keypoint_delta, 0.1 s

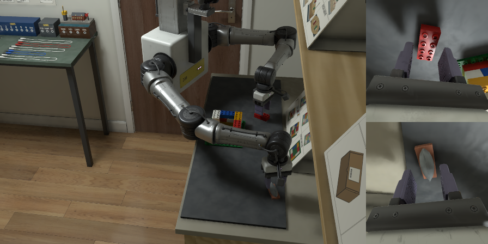R 294 1057 1101, 0 100 0, -99 0 -11, 42. L 326 1062 1580, 0 100 0, -65 0 -76, 45. Base. Camera 1119, -2 58 82, 100 3 0

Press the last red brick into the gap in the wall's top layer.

R500500500 L499515500
